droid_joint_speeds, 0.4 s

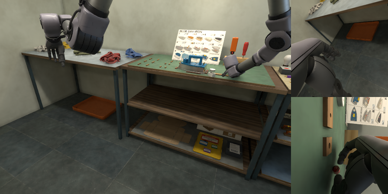R joints -18 28 66 -58 -47 64, 284 -647 803, -23 -76 -61, 91 -39 15, 11, tips 15 28 108, 22 65 109, 5 43 74, -11 40 66, -27 38 60. L joints 21 21 80 23 -65 -4, 592 425 930, 0 0 -100, -100 0 0, 96, tips 15 12 123, 26 -105 124, 5 -106 125, -16 -106 122, -40 -102 103. Torso joints 556. Base. Camera -384 433 1141, 80 -42 -43, -47 -88 1

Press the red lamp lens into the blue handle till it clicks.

[-0.17, 0.16, 0.28, 0.50, 0.14, -0.07, 0.88, 0.000, 0.000, 0.000, 0.000, 0.000, 0.000, 0.000, 0.000, 0.000, 0.000, 0.000, 0.000, 0.000, 0.000, 0.000, 0.00, 0.00, 0.00, 0.00, 0.00, 0.00, 0.00, 0.000, 0.000, 0.000, 0.000, 0.000, 0.000, 0.000, 0.000, 0.000, 0.000, 0.000, 0.000, 0.000, 0.000, 0.000, 0.000, 0.000, 0.000, 0.000]
